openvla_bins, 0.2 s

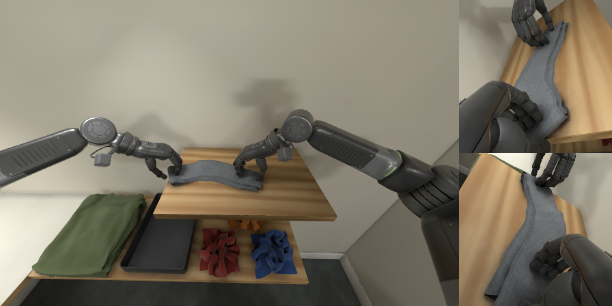R 67 76 514, 0 81 58, -94 -21 28, 44, tips 15 17 124, 21 76 125, 5 76 125, -12 77 122, -28 79 109. L -201 70 520, 16 77 62, -92 34 -18, 25, tips 15 -27 124, 21 -67 125, 4 -66 125, -13 -66 122, -27 -69 110. Base. Head 0 35. Camera 708, 0 -81 -58

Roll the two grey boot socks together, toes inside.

128 128 128 128 128 128 114 128 128 129 128 128 128 128 128 128 128 128 128 128 128 128 130 127 129 128 128 128 46 128 127 127 128 130 127 128 129 128 128 130 128 128 130 128 128 128 128 128 128
